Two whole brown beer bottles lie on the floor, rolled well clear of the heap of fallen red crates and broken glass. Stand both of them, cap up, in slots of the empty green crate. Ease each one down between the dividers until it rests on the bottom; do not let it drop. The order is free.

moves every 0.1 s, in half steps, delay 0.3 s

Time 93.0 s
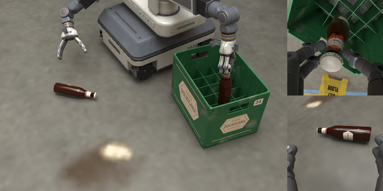C547 R394819631519547414403522491126t500425646i512574647m488574647e402777692 L585766537509596473559517579025t500521645i512477647m488481646e567712574

L491500505498500500500
L491500505
L493502505496500501500
L493502505
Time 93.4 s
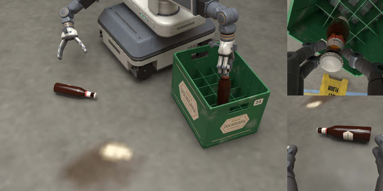C547 R394819631519547414403522491126t500425646i512574647m488574647e402777692 L583767537509596472559517579025t500521645i512477647m488481646e566713575

L491500505
L491500505
L493502507498500500500
L497504506
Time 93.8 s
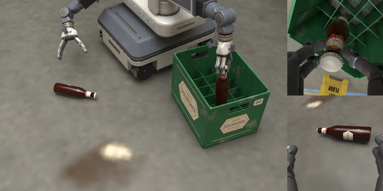C547 R394819631519547414403522491126t500425646i512574647m488574647e402777692 L582769538508595471559519578025t500521645i512477647m488481646e564714577

L499504506
L497502506
L497500508
L497500508
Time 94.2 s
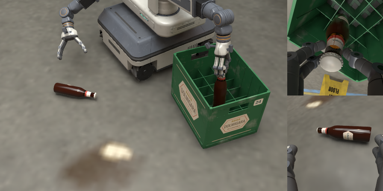C547 R394819631519547414403522491126t500425646i512574647m488574647e402777692 L580771539508595470559519578025t500521645i512477647m488481646e563716579

L497502510
L497502510
L497500508
L497500508
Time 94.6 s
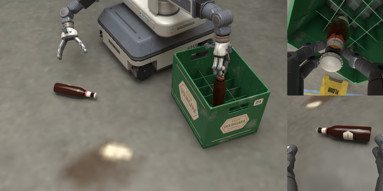C547 R394819631519547414403522491126t500425646i512574647m488574647e402777692 L580772541508595470559519578025t500521645i512477647m488481646e562717580

L499502504502500502500
L500504500
L501502494504500501500
L503500492504500501500
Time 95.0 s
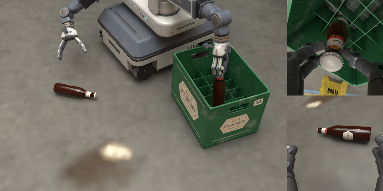C547 R394819631519547414403522491126t500425646i512574647m488574647e402777692 L579774542508595470559519578025t500521645i512477647m488481646e562718582

L503500492504500501500
L503500494504500501500i500524490
L503498494
L501496496
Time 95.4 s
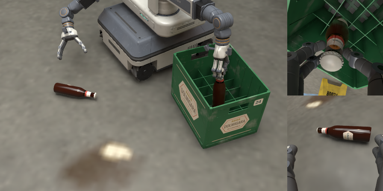C547 R394819631519547414403522491126t500425646i512574647m488574647e402777692 L580776541507596474559518579025t500521645i512477647m488481646e563719579

hold
hold
L505502489506500503500
L509510479511502505500
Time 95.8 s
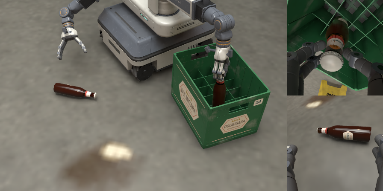C547 R394819631519547414403522491126t500425646i512574647m488574647e402777692 L580776540506597475559516579025t500521645i512477647m488481646e564720576

L509520477510502503500
L507528479510500503500
L506534483
L503540490504500501500
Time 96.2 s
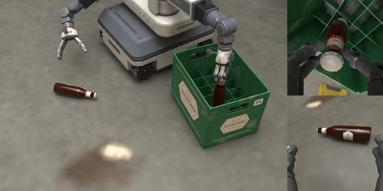C547 R394819631519547414403522491126t500425646i512574647m488574647e402777692 L581779537504598480559513580025t500521645i512477647m488481646e566720572

L502544498
L500546500
L500542502
L500536500
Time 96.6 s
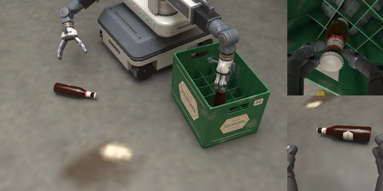C547 R394819631519547414403522491126t500425646i512574647m488574647e402777692 L582788534503599486559510580025t500521645i512477647m488481646e568727565

L500530500
L500526502
L500518502
L500512500
